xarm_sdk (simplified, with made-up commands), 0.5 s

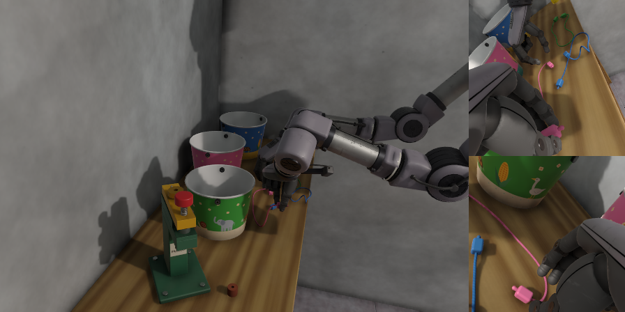R 651 -165 50, -4 6 -100, 90 43 -1, 28, tips 14 25 124, 22 68 126, 5 67 126, -11 40 66, -27 37 59. L 608 113 129, 4 -2 -100, -20 98 -3, 9, tips 14 -34 124, 21 -58 126, 5 -59 125, -12 -43 56, -28 -40 51. Base. Camera 619 948 627, 13 -90 -41, -99 -16 4
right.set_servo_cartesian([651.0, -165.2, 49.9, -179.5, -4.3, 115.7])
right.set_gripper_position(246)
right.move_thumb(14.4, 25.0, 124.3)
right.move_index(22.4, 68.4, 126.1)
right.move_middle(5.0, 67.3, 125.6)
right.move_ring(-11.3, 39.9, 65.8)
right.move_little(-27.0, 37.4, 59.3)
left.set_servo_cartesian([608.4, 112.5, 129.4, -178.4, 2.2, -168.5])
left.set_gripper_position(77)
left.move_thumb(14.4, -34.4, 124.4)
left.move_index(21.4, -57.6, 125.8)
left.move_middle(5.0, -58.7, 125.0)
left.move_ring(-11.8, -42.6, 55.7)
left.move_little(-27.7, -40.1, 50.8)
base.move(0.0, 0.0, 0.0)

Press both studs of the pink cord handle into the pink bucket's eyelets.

right.set_servo_cartesian([652.1, -166.5, 49.2, -179.8, -3.7, 115.9])
right.set_gripper_position(235)
right.move_thumb(15.4, 26.0, 124.3)
right.move_index(22.4, 67.6, 125.0)
right.move_ring(-11.5, 39.9, 65.9)
right.move_little(-27.3, 37.3, 59.3)
left.set_servo_cartesian([608.9, 113.0, 129.6, -178.5, 2.2, -168.5])
left.set_gripper_position(0)
left.move_thumb(17.1, -55.8, 116.6)
left.move_index(20.4, -44.8, 120.8)
left.move_middle(5.0, -50.1, 120.6)
left.move_ring(-11.6, -42.6, 55.6)
left.move_little(-27.5, -40.2, 50.7)
base.move(0.2, -0.2, 0.0)
